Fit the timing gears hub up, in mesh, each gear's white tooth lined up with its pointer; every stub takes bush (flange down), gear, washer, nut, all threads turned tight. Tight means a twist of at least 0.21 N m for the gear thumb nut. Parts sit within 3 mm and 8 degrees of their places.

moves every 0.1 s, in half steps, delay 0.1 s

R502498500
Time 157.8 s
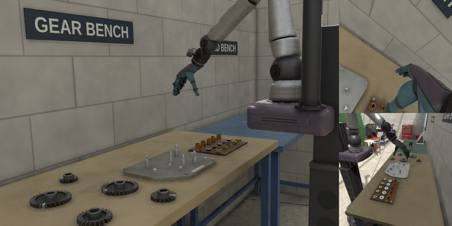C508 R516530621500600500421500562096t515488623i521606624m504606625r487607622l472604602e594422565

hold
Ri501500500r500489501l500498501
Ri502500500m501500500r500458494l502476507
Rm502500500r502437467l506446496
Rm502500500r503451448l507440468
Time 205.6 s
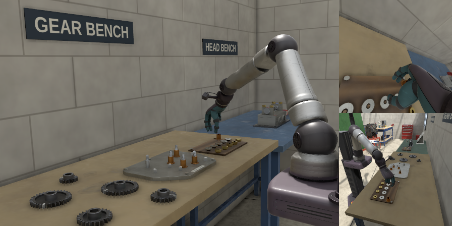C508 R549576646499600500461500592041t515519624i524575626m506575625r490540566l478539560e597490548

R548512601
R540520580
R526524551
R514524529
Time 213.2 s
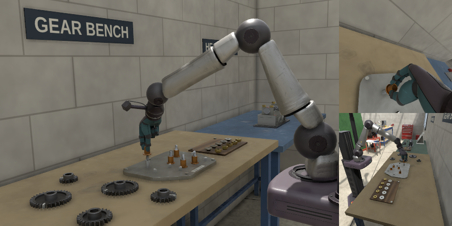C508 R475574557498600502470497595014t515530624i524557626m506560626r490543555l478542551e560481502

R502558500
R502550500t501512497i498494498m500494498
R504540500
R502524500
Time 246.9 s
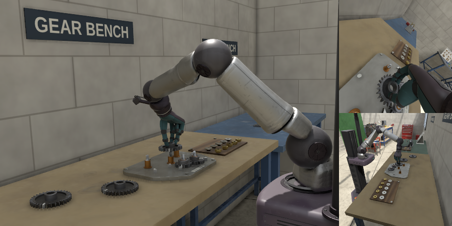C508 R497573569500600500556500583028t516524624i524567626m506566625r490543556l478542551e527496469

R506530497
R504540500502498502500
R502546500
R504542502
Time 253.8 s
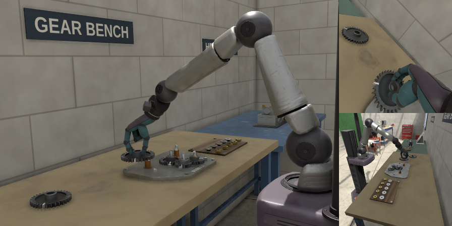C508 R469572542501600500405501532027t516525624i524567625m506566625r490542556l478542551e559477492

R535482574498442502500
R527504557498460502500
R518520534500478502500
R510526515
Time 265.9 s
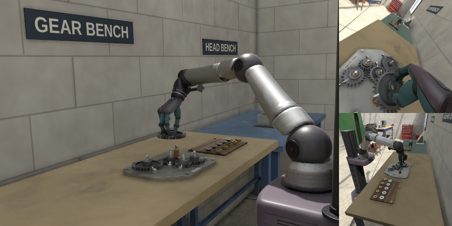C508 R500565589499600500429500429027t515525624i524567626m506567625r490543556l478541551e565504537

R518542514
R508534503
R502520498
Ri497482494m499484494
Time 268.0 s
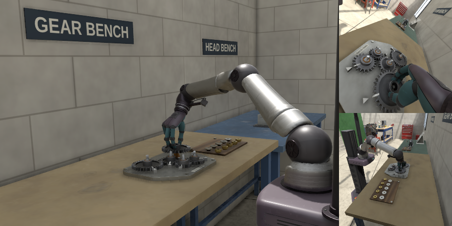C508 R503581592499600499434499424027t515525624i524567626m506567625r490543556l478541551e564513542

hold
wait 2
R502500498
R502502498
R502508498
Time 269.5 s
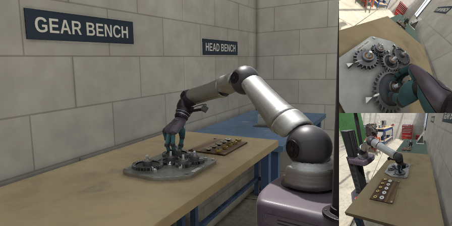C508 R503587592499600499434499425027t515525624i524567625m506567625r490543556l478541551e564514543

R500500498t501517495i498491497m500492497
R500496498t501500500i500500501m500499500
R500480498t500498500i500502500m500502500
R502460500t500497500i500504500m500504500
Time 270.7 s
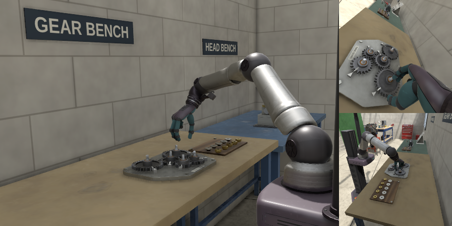C508 R513574599500600499411499454044t515517624i523576625m507576625r490540564l479539558e572504539

R579520551502578500500r500500501l500500501
R579520551502578500500
R579520551502576500500
R576522549502574500500
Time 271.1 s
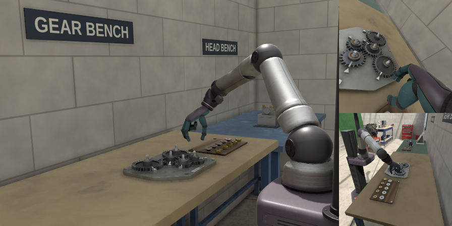C508 R526578608500600499400500498044t515517624i523576625m507576625r490540566l479539559e580497535

R570528546502560500500
R561536539502542500500
R544536527500522500500
R526532515
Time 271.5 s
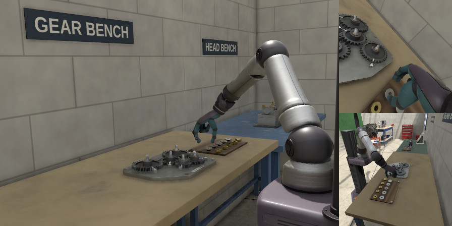C508 R538583615500600500405500530044t515517624i523576625m507576625r490540566l479539559e584494532

R513520505
hold
hold
hold
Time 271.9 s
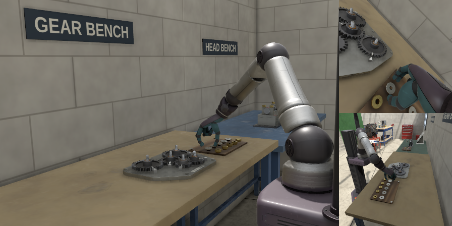C508 R540587617500600500405500532044t515517624i523576625m507576625r490540566l479539559e585496534

hold
hold
hold
R498496496
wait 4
R502510500
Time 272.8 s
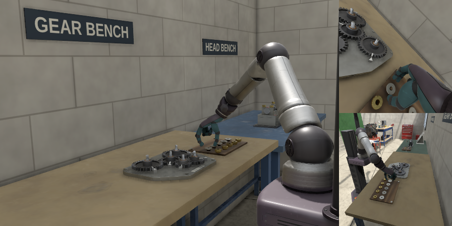C508 R540586617500600500405500532044t515517624i523576625m507576625r490540566l479539559e585496534

R502520500
R502526500
R502520500
R502512498
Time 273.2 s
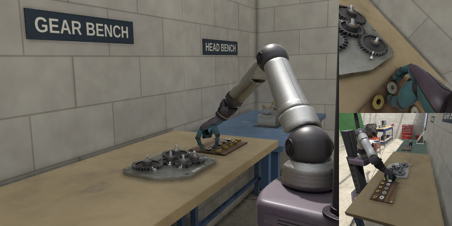C508 R540590617500600500405500532044t515517624i523576625m507576625r490540566l479539559e585497535

hold
hold
hold
Rt500505500i500495500m500495500
hold
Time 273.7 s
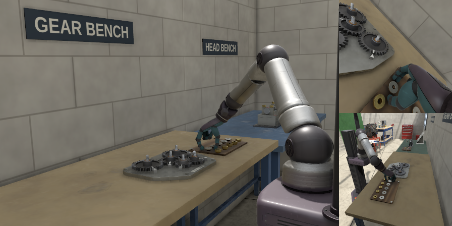C508 R540591617500600500405500532043t515517624i523576625m507576625r490540566l479539559e585498536

Ri500495500m500495500
Rt500503500i500495500m500495500
Rt500503500i500495500m500495500
Rt500503500i500495500m500495500
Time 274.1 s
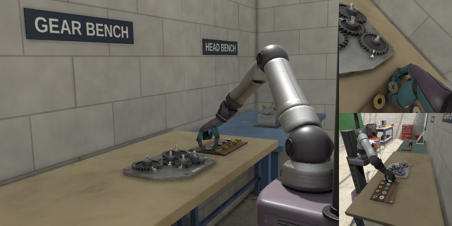C508 R540591617500600500405500532031t515523624i523569626m507568625r490540566l479539559e585498536

Rt500499500i500494500m500498500
Rt500502499i500498499
Rt500507499i500497499m499497499r500500498l500501499
Rt501509499r500500497l501500497
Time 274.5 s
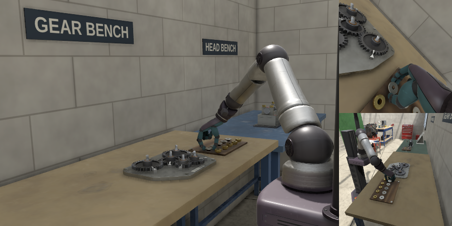C508 R540591617500600500405500532029t515522624i524566626m507567626r490540566l479539559e585498536

R502496498t501506499i499498499r500500497l501501497
R498482496t500506499i499496499m500496499r500500497
R493466493502504500500r500500497l500500498
R469448478502512500500t500507499r500500497l500500498
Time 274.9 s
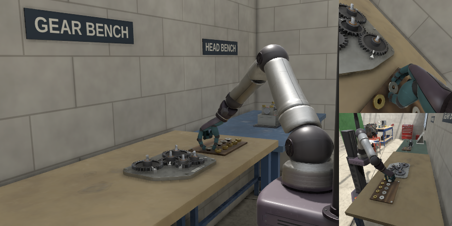C508 R540590617500600500405500532028t515524624i524566625m506566626r490540562l479540556e585498536

R445440458500524500500l500501498
R416440442500534500500r500501498l500501498e446440424
R403446431500540500500e435440415
R394452424500544500500t500508498m500496498r500501498l500501499
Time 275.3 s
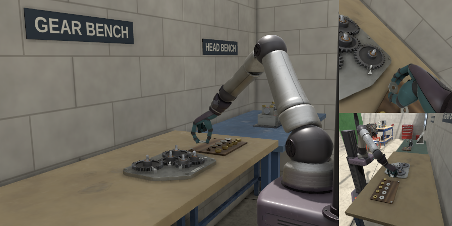C508 R530581611500600500411500545028t515523624i524566625m506566626r490541559l479540553e581490528

R394456424500544500500t501509498i500496499l500501499
R401462427500542500500i499495499r499501498l500501499
R409470434502538500500
R427490446500528500500i499495499r500501499l500500499
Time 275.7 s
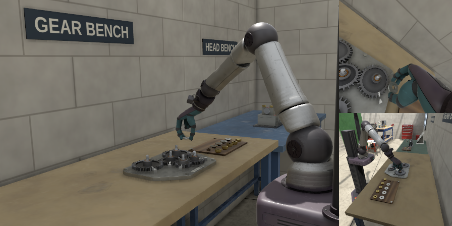C508 R513574598500600500424500566027t515524624i524566625m506566625r490542557l478542552e569482513

R445510460500518500500r500501499
R469522478500510500500
R487526490
R498518496
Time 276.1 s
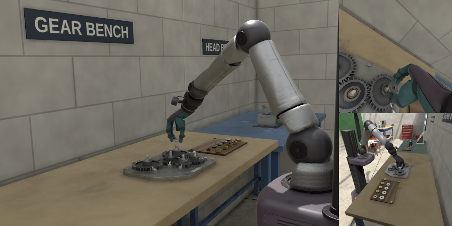C508 R504575592500600500432500573027t515524624i524566626m506566625r490543556l478541551e561481506

hold
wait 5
R502500500
hold
hold
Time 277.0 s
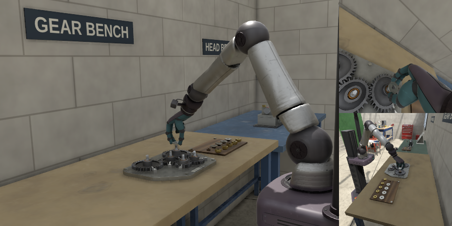C508 R503577592500600500432500574027t515524624i524566626m506566625r490543556l478541551e561482506

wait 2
Rt500509499
hold
R502498500
R502500500
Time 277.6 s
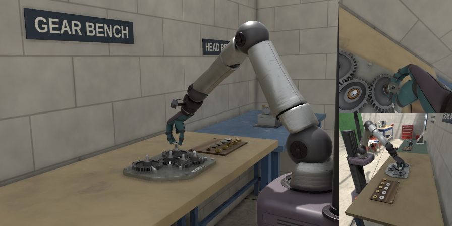C508 R503577592500600500432500574027t515524625i524566626m506566625r490543556l478541551e561482506

R502504502
R502508502
R502510500
R500510500
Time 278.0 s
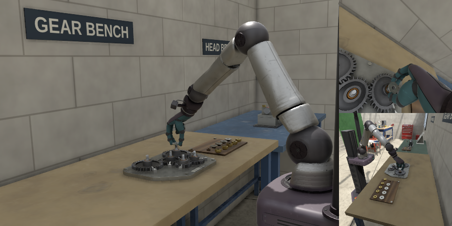C508 R504578593500600500432500574027t515524625i524566626m506566625r490543556l478541551e561482507

R500510498
R500512500
R502516500
R502520500
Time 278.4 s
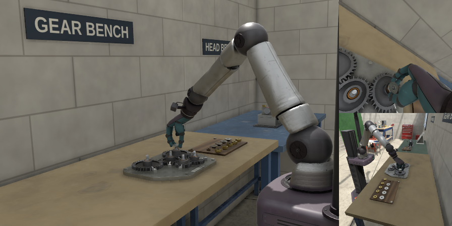C508 R503580593500600500432500573027t515524625i524566626m506566625r490543556l478541551e560483508

R502522500
R502518498
hold
R502504498
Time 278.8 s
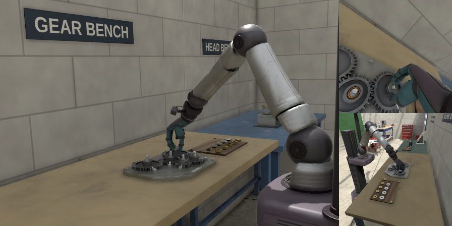C508 R503584593500600500432500574027t515524625i524566625m506566625r490543556l478541551e560484510

hold
hold
R502498500t500505499i500497500m500498500
R502494500t500501500i500499500m500499500
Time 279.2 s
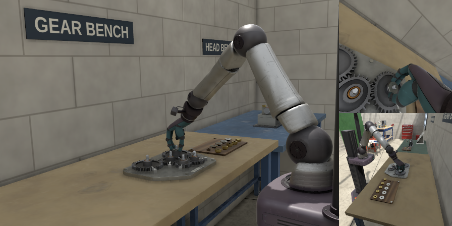C508 R503584593500600500432500574027t515524625i524566626m506566625r490543556l478541551e560484510

R502478500t500498500i500502500m500502500
R504462500t500496500i500504500m500504500
R511446507t500492500i500510500m500509500r500499502l500500501
R524446517500502500500t500495500r500498504l500499504
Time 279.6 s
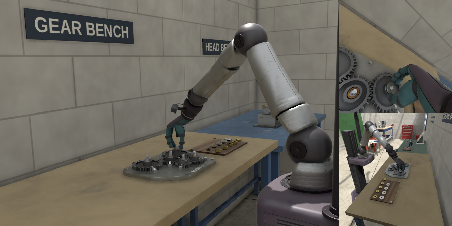C508 R504580593500600500432500574034t515520625i524569626m506569626r490543556l478541551e560483509

R551462540500508500500t500498500i500505500r500499503l500499503
R578484561500512500500t500501500r500499506l501498505
R600504577500516500500l501500503
R609514586500518502500r500499505l500501503
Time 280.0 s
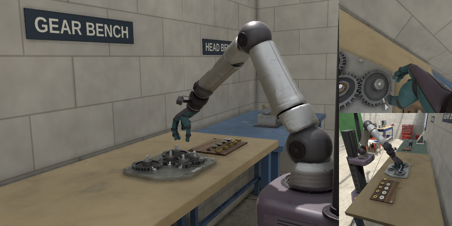C508 R512575600500600500436500576044t515517625i524576626m506576626r490541562l478539556e563482508

R613518587500518500500r500500502l500500502
R613520587500518500500r500500502
R611522585500518500500e523530554
R605524582500516500500l501500501e523532554
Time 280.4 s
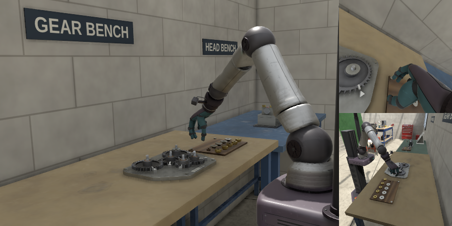C508 R531578614500600500444500583044t515517625i524576626m506576626r490540566l478540559e568485517

R591528572502512500500e522534552
R573532556500508500500l501499501
R549534536
R526528519
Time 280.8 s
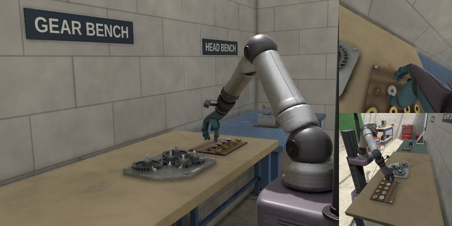C508 R545583626500600500450500586044t515517625i524576626m506576626r490540566l479539560e572490525

R511518507
hold
R502502498
hold
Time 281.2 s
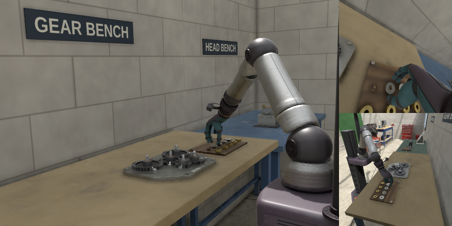C508 R547586628500600500450500587044t515517625i524576626m506576626r490540566l479539560e574493529

hold
R500508498
R500518498
R500524496
R500522498
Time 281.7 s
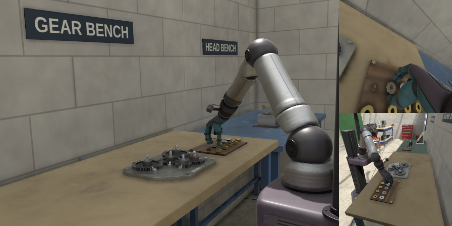C508 R547588628500600499450500587044t515517625i524576626m506576626r490540566l479539560e574493529

hold
hold
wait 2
Rt500506500i500493500m500495500
hold
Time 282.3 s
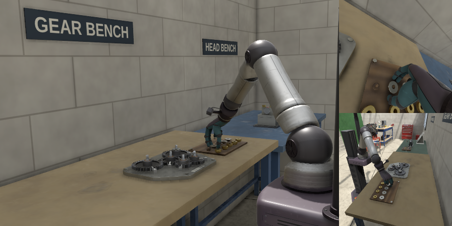C508 R547591628500600500450500587044t515517625i524576626m506576626r490540566l479539560e574494530

Rt500506500i500493500m500494500
Rt500506500i500493500m500494500
Rt500506500i500493500m500494500
Rt500500499i500498499m500494499
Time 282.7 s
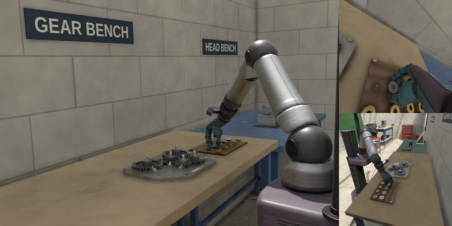C508 R547591628500600500450500587030t515524625i524568626m506569626r490540566l479539560e574494530

Rt501505498i499495498m500499499
Rt501511497i499494498m500498498r500500498l500501498
Rt501514498i499493499m500497499r500500497l500500497
Rr500500497l501500497
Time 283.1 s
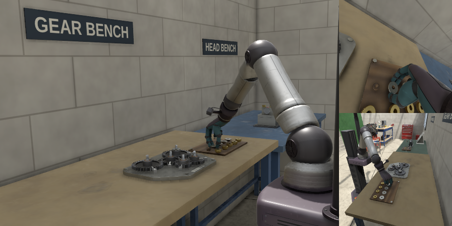C508 R547591628500600500450500587028t515524624i524566626m506566625r490540566l479539559e574494530

R500490496i499492498m500496499r500500497l501500497
R499476494r500500497
R494462481t502511497r500500497l500500498
R483452456r500500497l500500498
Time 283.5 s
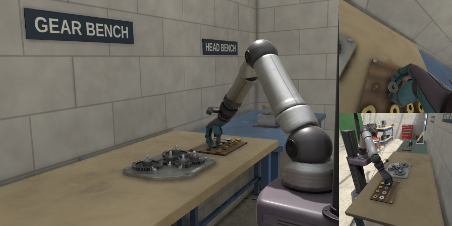C508 R547590628500600500450500587027t514525625i524567626m506567625r490540562l479539555e574493530

R469452427
R458460402502502500500r500501497l500501498
R452468389
R452474383500502500500
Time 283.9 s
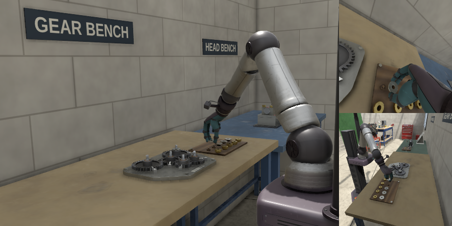C508 R543582618500600500450500587027t514525624i524566626m506566625r490540559l479540553e573486520

R451476381r500501499l500501499
R449476379
R449476379500502500500
R449476379r499501499l500501499
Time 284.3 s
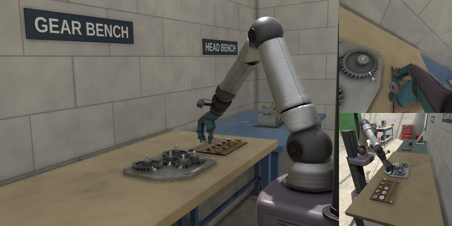C508 R534578599500600500451500587027t514525624i524566626m506566625r490541557l478541551e571478505

R452478383
R452480387
R458488400498502500500
R464500416
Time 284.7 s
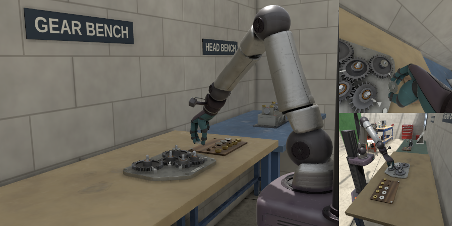C508 R526575579500600501452499588027t514525624i524566626m506566625r490542556l478542551e570473489

R474512437
R485518461
R494516481
hold
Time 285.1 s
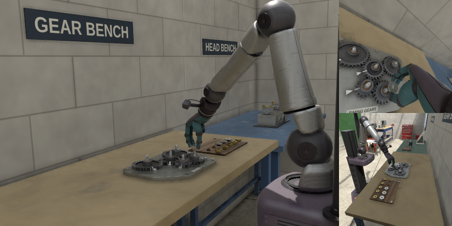C508 R520576567500600500453500588027t514525624i524566626m506566625r490542556l478542551e570472481

hold
R502500500
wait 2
R502504500
R504510500
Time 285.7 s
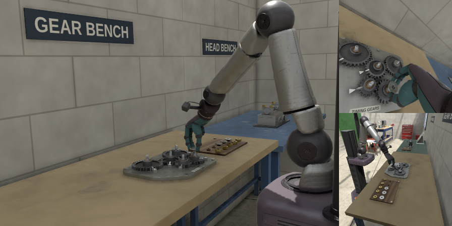C508 R520577566500600500453500588027t514525624i524566626m506566625r490542556l478542551e570472482

R504512500t503512498r500501500
R504512500
R504510500
R502512500
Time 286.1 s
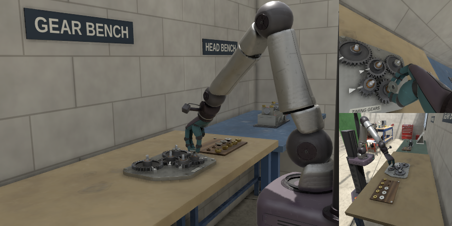C508 R520579566500600500453500588027t515524625i524567626m506566625r490543556l478542551e569472483

R502514500
R502520500
R502522500
R502520500
